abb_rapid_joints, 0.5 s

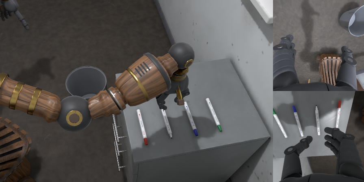R joints 34 57 61 46 -106 -160, 498 -700 748, 0 0 -100, -70 71 0, 33, tips 0 -26 145, 23 24 146, 0 24 146, -23 24 146. L joints 24 0 85 0 -109 90, 579 237 587, 0 0 -100, 0 -100 0, 126, tips 0 76 145, 23 -74 147, 0 -74 147, -23 -74 147. Torso joints 541. Camera -29 -865 1557, 50 29 -82, 55 -84 4
T_ROB_R: MoveAbsJ [34.1,57.1,61.0,46.1,-105.8,-159.6], vmax, fine, tool0;
T_ROB_R: g_MoveTo 32.7;
T_ROB_R: Set_thumb [0.0,-26.0,144.5];
T_ROB_R: Set_index [23.0,24.5,146.4];
T_ROB_R: Set_middle [0.0,24.5,146.4];
T_ROB_R: Set_ring [-23.0,24.5,146.4];
T_ROB_L: MoveAbsJ [24.2,0.0,84.6,0.0,-108.8,90.0], vmax, fine, tool0;
T_ROB_L: g_MoveTo 126.1;
T_ROB_L: Set_thumb [0.0,75.8,144.9];
T_ROB_L: Set_index [23.0,-74.1,146.5];
T_ROB_L: Set_middle [0.0,-74.1,146.5];
T_ROB_L: Set_ring [-23.0,-74.1,146.5];
Set_torso [541.4];

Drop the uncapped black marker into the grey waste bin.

T_ROB_R: MoveAbsJ [34.8,57.3,61.4,46.1,-106.9,-159.5], vmax, fine, tool0;
T_ROB_R: g_MoveTo 33.3;
T_ROB_R: Set_thumb [0.0,-26.4,144.6];
T_ROB_R: Set_index [23.0,24.8,146.4];
T_ROB_R: Set_middle [0.0,24.8,146.4];
T_ROB_R: Set_ring [-23.0,24.8,146.4];
T_ROB_L: MoveAbsJ [24.6,0.0,85.6,0.0,-110.2,90.0], vmax, fine, tool0;
Set_torso [489.4];
